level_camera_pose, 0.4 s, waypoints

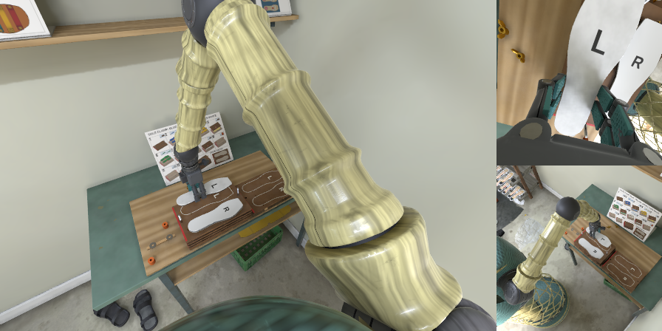R -222 683 577, 0 100 0, 56 0 -83, 57. Base. Camera 843, 0 67 74, 100 0 0
R444671394500600500556500417057 B500500500

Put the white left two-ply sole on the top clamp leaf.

R444678394500600500556500417053
